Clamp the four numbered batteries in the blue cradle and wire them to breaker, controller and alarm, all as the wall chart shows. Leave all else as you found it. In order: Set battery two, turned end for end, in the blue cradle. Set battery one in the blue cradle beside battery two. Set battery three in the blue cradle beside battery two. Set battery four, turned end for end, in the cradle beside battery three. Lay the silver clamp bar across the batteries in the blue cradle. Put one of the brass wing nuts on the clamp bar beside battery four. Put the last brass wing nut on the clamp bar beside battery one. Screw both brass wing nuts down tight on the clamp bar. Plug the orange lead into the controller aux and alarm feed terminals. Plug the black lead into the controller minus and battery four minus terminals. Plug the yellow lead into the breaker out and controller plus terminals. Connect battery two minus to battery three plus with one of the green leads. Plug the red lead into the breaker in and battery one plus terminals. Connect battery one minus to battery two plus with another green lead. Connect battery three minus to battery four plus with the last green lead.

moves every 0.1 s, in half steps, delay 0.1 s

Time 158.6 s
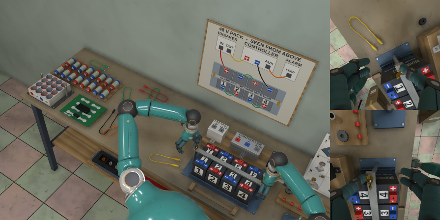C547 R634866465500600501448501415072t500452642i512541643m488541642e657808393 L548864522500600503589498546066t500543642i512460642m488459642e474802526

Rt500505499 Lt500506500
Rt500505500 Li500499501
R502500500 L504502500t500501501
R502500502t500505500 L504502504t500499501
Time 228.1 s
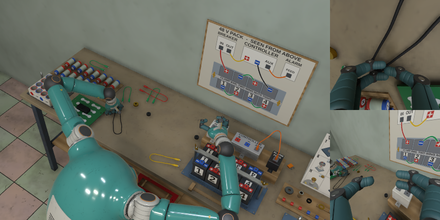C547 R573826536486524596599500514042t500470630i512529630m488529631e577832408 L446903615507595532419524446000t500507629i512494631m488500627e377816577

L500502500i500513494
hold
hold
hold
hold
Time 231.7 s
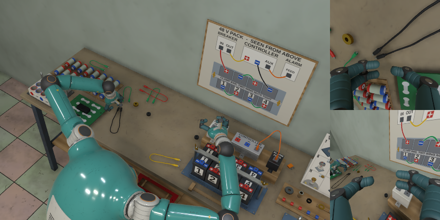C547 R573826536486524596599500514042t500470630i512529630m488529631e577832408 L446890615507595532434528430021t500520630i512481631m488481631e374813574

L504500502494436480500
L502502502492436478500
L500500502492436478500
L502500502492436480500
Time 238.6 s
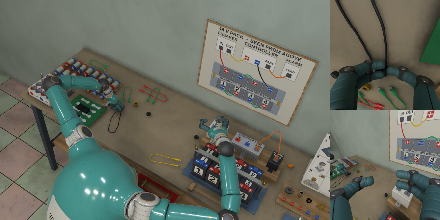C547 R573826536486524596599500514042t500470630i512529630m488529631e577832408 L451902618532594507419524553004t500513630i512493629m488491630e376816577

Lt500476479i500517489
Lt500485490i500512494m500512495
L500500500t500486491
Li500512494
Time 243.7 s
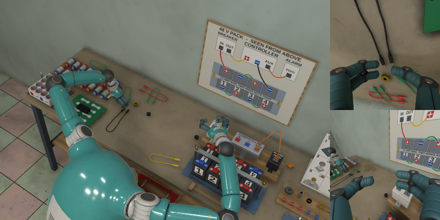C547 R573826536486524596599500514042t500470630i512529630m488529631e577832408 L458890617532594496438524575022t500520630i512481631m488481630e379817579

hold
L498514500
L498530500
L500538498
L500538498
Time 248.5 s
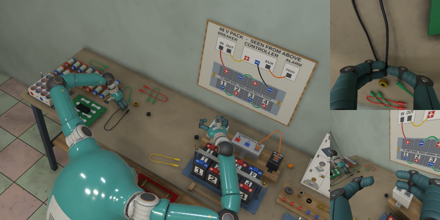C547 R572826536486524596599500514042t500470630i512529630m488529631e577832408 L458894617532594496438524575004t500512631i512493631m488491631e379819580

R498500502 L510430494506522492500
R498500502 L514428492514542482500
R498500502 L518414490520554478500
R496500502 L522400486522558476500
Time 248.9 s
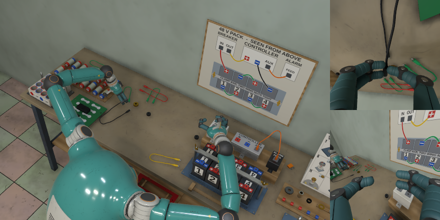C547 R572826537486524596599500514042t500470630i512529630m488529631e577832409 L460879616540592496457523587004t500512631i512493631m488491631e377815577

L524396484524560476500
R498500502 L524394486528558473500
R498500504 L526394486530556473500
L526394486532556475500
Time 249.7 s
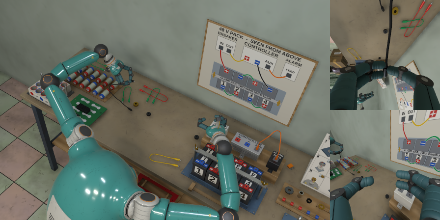C547 R571826538486524596599500514042t500470630i512529630m488529631e577832410 L471832608565575489541478588004t500512631i512493631m488491631e375809573

R498500502 L526396486542548473500
R498500502 L526398486544546475500
R498500504 L528404483546546475500e536500521
R496500504 L532410481546544475500
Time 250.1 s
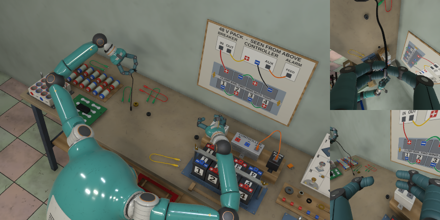C547 R570826538486524596599500514042t500470630i512529630m488529631e577831410 L477809605574566486561443556004t500512631i512493631m488491631e380811577

L534418477548542473500
R496500502 L536430477550540473500
R496500504 L540438473550540475500
R496500504 L545442471552538475500
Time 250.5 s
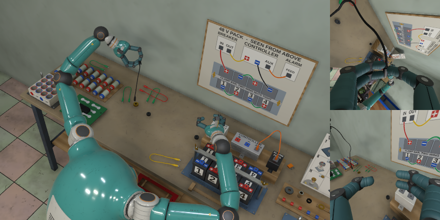C547 R569826539486524596599500514042t500470630i512529630m488529631e577831411 L484791600581556484558419510004t500512631i512493631m488491631e389810582

R498502502 L557442463552536473500
R496500502 L569444453554534473500
R496500504 L577452447554532473500
R494500504 L581464444556532473500e556494509
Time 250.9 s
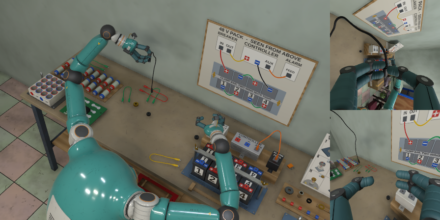C547 R568826540486524596599500514042t500470630i512529630m488529631e578831411 L498779591587547482538415463004t500512631i512493631m488491631e401810586

R494500504 L583476444556530473500
R494500504 L585484442558528473500
R496500504 L587490440558526473500
R496500504 L589492440558526473500
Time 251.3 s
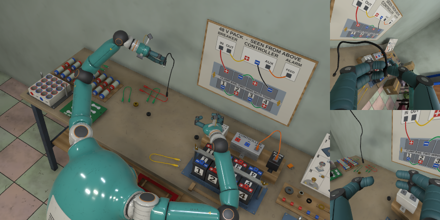C547 R567826541486524596599500514042t500470630i512529630m488529631e578831412 L516774578591537480510436424004t500512631i512493631m488491631e414809587

R496500504 L587494440558524473500
R494500504 L583496442556520475500
R494500504500502500500 L571496451548516477500
R496500504 L557496459540514481500
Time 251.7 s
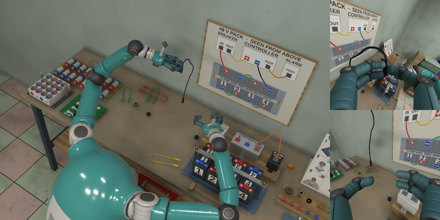C547 R566826542486524596599500514042t500470630i512529630m488529631e578831413 L535772566594528479487473405004t500512631i512493631m488491631e429811587

R496500504 L547498467534510485500
R496498504 L542498473530508487500
R496498502 L526498484518504492500
hold
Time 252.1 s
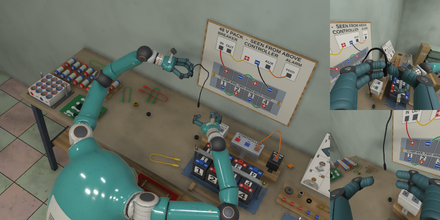C547 R565826542487524596599500514042t500470630i512529630m488529631e578830414 L545772559595524478478499403004t500512631i512493631m488491631e438811586

hold
hold
hold
hold
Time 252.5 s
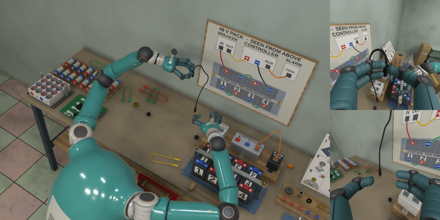C547 R565826542487524596599500514042t500470630i512529630m488529631e578830414 L546771559595523479478500402004t500512631i512493631m488491631e439811585

hold
hold
hold
hold
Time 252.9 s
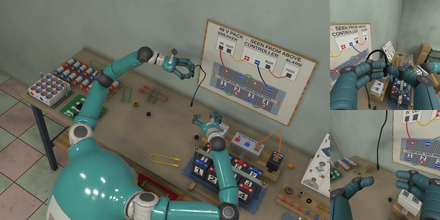C547 R565826542487524596599500514042t500470630i512529630m488529631e578830414 L546771559595523478478500402004t500512631i512493631m488491631e439811585

hold
hold
hold
hold
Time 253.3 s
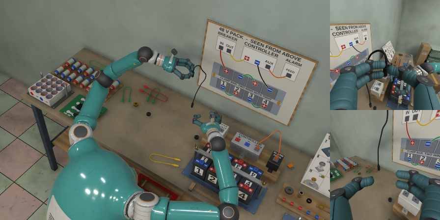C547 R565826542487524596599500514042t500470630i512529630m488529631e578830414 L546771559595523479478500402004t500512631i512493631m488491631e439811585

hold
hold
hold
hold
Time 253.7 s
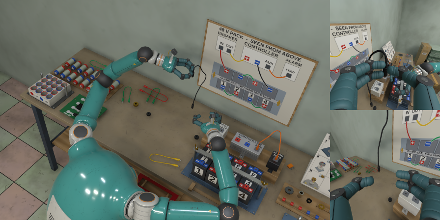C547 R565826542487524596599500514042t500470630i512529630m488529631e578830414 L546771559595523479478500402004t500512631i512493631m488491631e439811585

hold
hold
hold
Lt500476478
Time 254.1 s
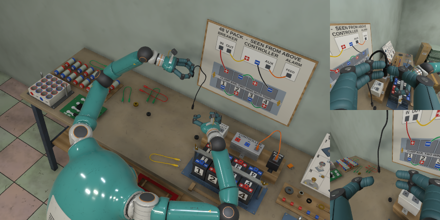C547 R565826542487524596599500514042t500470630i512529630m488529631e578830414 L546771559595523479478500402004t500512631i512493631m488491631e439811585

hold
hold
hold
hold
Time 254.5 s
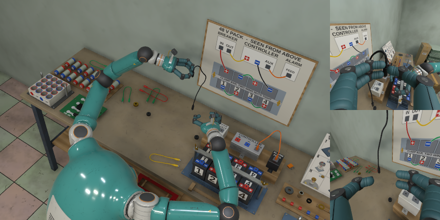C547 R565826542487524596599500514042t500470630i512529630m488529631e578830414 L546771559595523479478500402004t500512631i512493631m488491631e439811585

hold
hold
hold
hold
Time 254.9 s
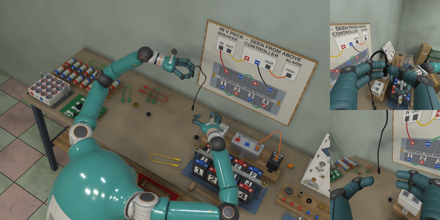C547 R565826542487524596599500514042t500470630i512529630m488529631e578830414 L546771559595523479478500402004t500512631i512493631m488491631e439811585

hold
hold
hold
hold
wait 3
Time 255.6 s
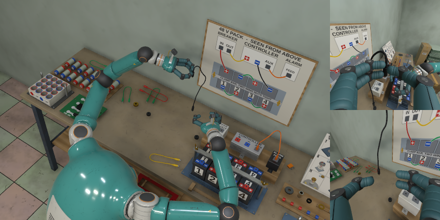C547 R565826542487524596599500514042t500470630i512529630m488529631e578830414 L546771559595523479478500402004t500512631i512493631m488491631e439811585

hold
hold
R484534526504504500500i500501500m500501500
R467570553508506500500e505550544
R455586565510506502500e501602566 L500502502
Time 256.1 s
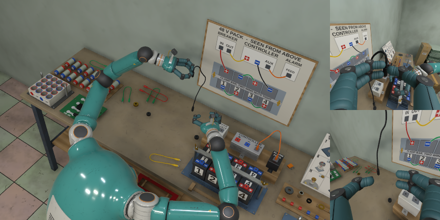C547 R564828544488523597599500512042t500470630i512529630m488529631e578831416 L546771558595523479478500402004t500512631i512493631m488491631e439811585

R457586567510508502500e489632574
R471562547508508500500e483600554
R490522518e490542520
R498502500502502500500e498508502
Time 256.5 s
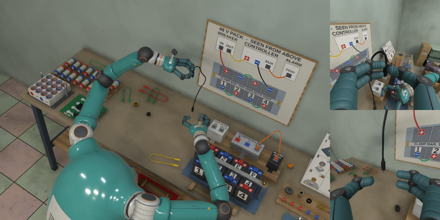C547 R555845557492516598600500508043t500470630i512530630m488530631e576853430 L546772559595523479478500402004t500512631i512493631m488491631e439811586

hold
R502498500
hold
R500500500
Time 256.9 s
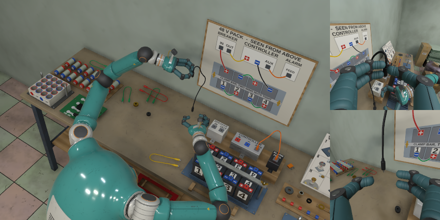C547 R555845557493516599600501507043t500470630i512530630m488530631e576854430 L546771559595523479478500402004t500512631i512493631m488491631e439811585

hold
Rt500502500i500499500m500498500
R498494510496500500500t500506500i500495500m500495500
R496488526492500500500
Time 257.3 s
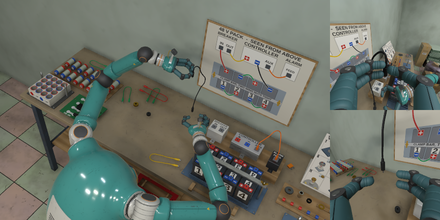C547 R555845557493516599600500507043t500470630i512530630m488530631e576854430 L546771559595523479478500402004t500512631i512493631m488491631e439811586

R495484534490500502500i500495500m500495500
R495484536488500502500t500502500i500495500m500495500
R497488534492500502500i500495500m500495500
R497496534496500502500t500502500i500495500m500495500
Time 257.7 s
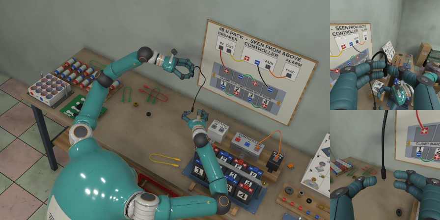C547 R555843564493522597600502507032t500475630i512524630m488524631e576848438 L546771559595523479478500402004t500512631i512493631m488491631e439811586

R498502526498500500500t500503500i500495500m500495500
Rt500503500i500495500m500495500
Rt500504500i500495500m500495500
R500498498500500500500t500504499i500495500m500495500 Lm500520487
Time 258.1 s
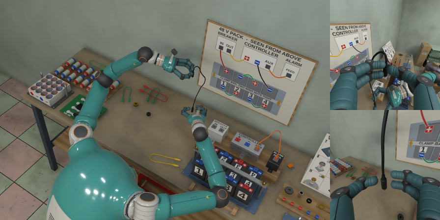C547 R554842569493524597600503507023t500478630i512518630m488518631e575847443 L546772559595523479478500402004t500512631i512493631m488491631e439811586

Rt500504499i500495500m500495500
Rt500504500i500495500m500495500
Rt500504500i500495500m500495500
Rt500504500i500495500m500495500
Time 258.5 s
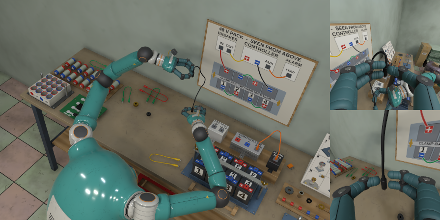C547 R554842569493524597600503507013t500483629i512513630m488512631e575847443 L546771559595523479478500402004t500512631i512493631m488491631e439811586

Rt500504500i500495500m500495500
Rt500499500i500495500m500500499
Rt500507496i500495497m500494496
Rt500516489i500488492m500486491
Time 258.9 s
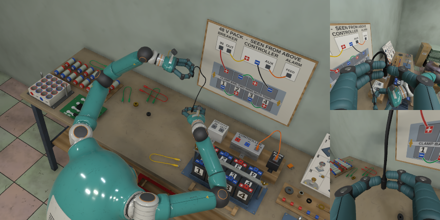C547 R554842569493524597600502507007t500485630i512508631m488509631e575847443 L546771559595523479478500402004t500512631i512493631m488491631e439811586

Rt500524482i500483487m500480487
Rt500523483i500483488
hold
Ri500483489m500480488
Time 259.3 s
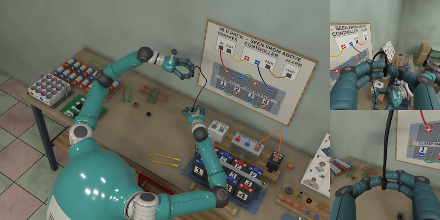C547 R554842569493524597600503507003t500487628i512506629m488508630e575847443 L546771559595523479478500402004t500512631i512493631m488491631e439811586

hold
R506494492 L502518502
R514490478502502496500 L504546504500498500500
R517486470504502494500 L506576508500496500500
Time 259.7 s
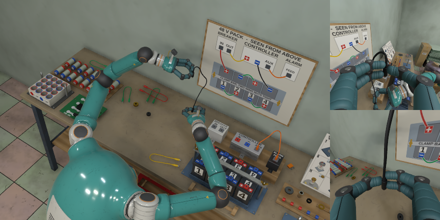C547 R554842568493524597600502507003t500487628i512506629m488508630e575846442 L546773559595523479478500402004t500512631i512493631m488491631e439812586

R515488470504502496500 L506598508500496502500e466540517
R515486470504502496500 L508612508500494502500e464548517
R517486470504502496500 L508614510500494502500e472548513
R517488470504502496500 L508616510500494504500
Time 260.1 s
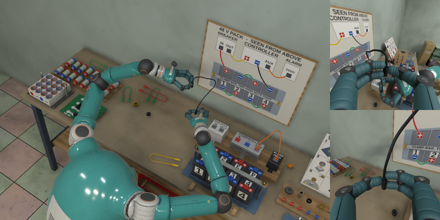C547 R558839562496522597600498505003t500487628i512506629m488508630e577845435 L547793561596524482482500402004t500512631i512493631m488491631e432821589

R517484470504502496500 L508610508502496502500
R517490468502502496500 L510616510500496502500
R517486468504502494500 L508612510500494502500
R517486470504502494500 L506596506500494502500
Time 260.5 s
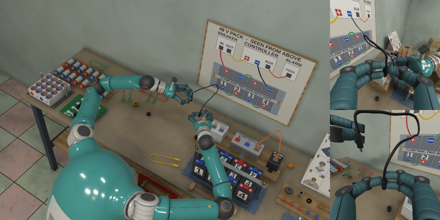C547 R562836555498520598600495503003t500487628i512506629m488508630e578844427 L549818563596526486486500401004t500512631i512493631m488490631e428833591

R517488470504504496500 L506574504500496502500
R512490478 L504544504
L502518502
hold
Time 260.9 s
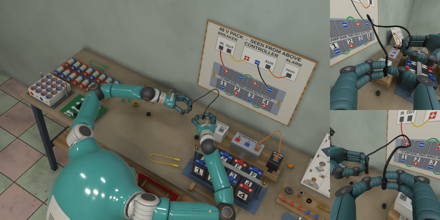C547 R565833549500517599600492501003t500487628i512506629m488508630e578843421 L551835564596527489489500401004t500512631i512493631m488490631e426841591

hold
hold
hold
hold
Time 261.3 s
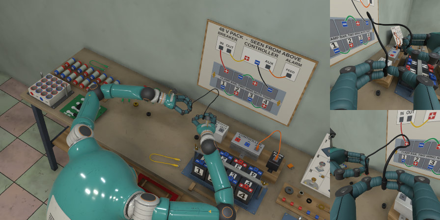C547 R566833549500517599600492501003t500487628i512506629m488508630e578843421 L551835565596527489489500401004t500512631i512493631m488490631e426841591

hold
hold
B501497495
B504490482
B508482467
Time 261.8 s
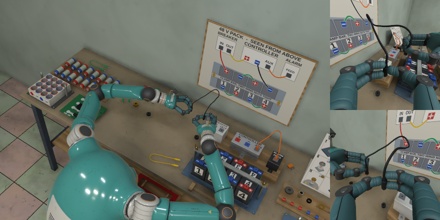C547 R567833547502517598600492500003t500487628i512506629m488508630e578843420 L552835563596527488488499401004t500512631i512493631m488490631e427841591

B511475455
B512471448
B512470447
B511472451
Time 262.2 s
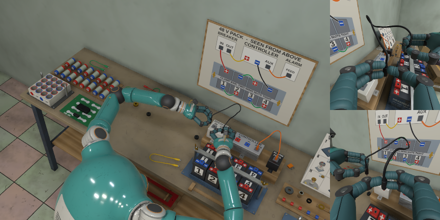C547 R590833523515517597599492486003t500487628i512506629m488508630e583843399 L578835541593527475474499403004t500512631i512493631m488490631e454841587

B509477459
B506485472
B503494488
hold
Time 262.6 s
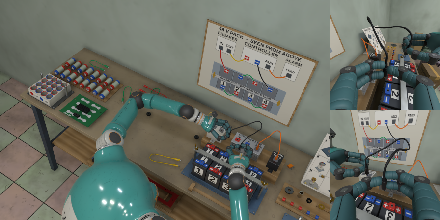C547 R606833502526517595597492475003t500487628i512506629m488508630e584843376 L596835521590527465464500407004t500512631i512493631m488490631e481841580

hold
hold
hold
hold
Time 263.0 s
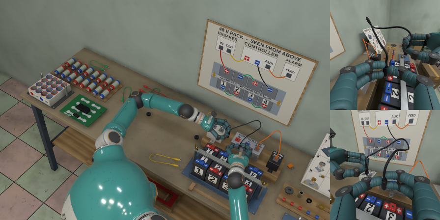C547 R605833504526517595597492475003t500487628i512506629m488508630e584843376 L594835523590527465464500407004t500512631i512493631m488490631e481841580

hold
hold
hold
R518508496500498500500 L520506508500498500500
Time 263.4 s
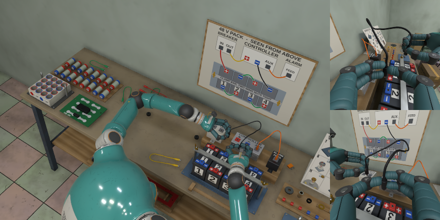C547 R605833503526517595597492475003t500487628i512506629m488508630e584843376 L595835522590527465464500407004t500512631i512493631m488490631e481841580

R536516489500496500500 L540514515500496498500
R552522485498494500500 L558520523498494498500
R564524483498492500500e498478490 L571522529498492498500
R570524481500492500500e500514502 L577526531498492498500
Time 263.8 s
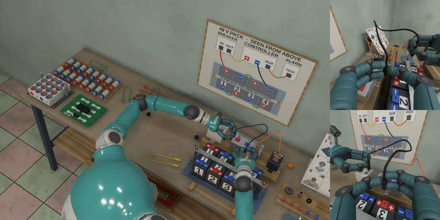C547 R613837501522518596597492479003t500487628i512506629m488508630e584840374 L604838526591526468467499406004t500512631i512493631m488490631e486844578

R570528481500492500500 L579528531498492498500
R562540483500490500500 L577534531500492496500
R552548485500492500500 L571542529500492496500
R534554489 L550552521498492498500
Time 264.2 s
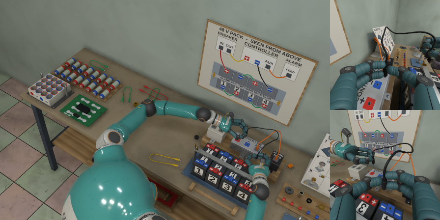C547 R628845497516519597599492485003t500487628i512506629m488508630e584847376 L621845533593524473472499404004t500512631i512493631m488490631e496847572

R514550496 L526556512
R502544500 L510552506
R500536502 L502544502
R500522500 L500528500
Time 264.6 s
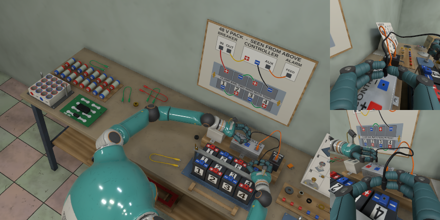C547 R631855496515519597599492486003t500487628i512506629m488508630e582856378 L627856536594523475475498403004t500512631i512493631m488490631e500853568

L500512500
hold
R500502500
R500502500
hold
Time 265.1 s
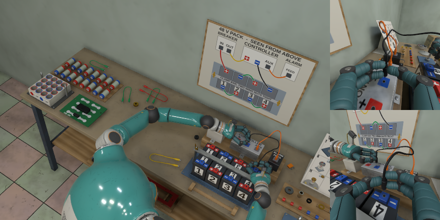C547 R631857496516519597599492486003t500487628i512506629m488508630e582858378 L627859536594523475475498403004t500512631i512493631m488490631e500855567

hold
R500510500 L500510500
R500520498498498500500 L500518500502502500500
R502520498 L500520500
R502514500 L500512502
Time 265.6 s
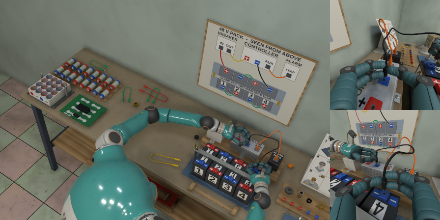C547 R631860496515519597599492486003t500487628i512506629m488508630e581859378 L627861536594523475475498403004t500512631i512493631m488490631e500856567

R500516500 L500514500
R500518500 L500516500
R500518500 L500520500
R500520500 L500526500t500476477m500520488
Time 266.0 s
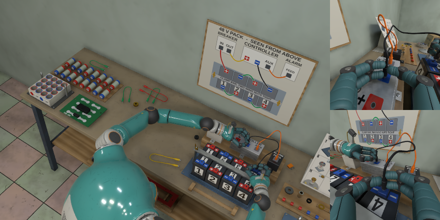C547 R631863496515520597599492487003t500487628i512506629m488508630e581862379 L627864536594523475474499403004t500512631i512493631m488491631e499857567

R500526500 L500532500
R502532500 L502536500m500516492
R500536502 L502538506t500479484i500525483m500510495
R498526506t500513493i500490495m500478485 L500538502t500488495i500519487
